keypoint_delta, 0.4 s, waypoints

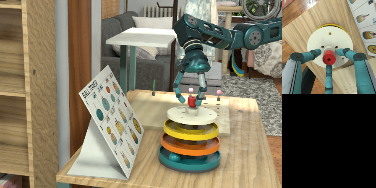R 182 369 1284, 2 100 -5, -36 5 93, 49, tips 0 -33 153, 29 17 153, -29 16 153. Base. Camera 585, 1 27 96, 100 -3 0

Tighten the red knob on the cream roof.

R501496495500504509494497516t500500500i501500500m499500500 B500500500
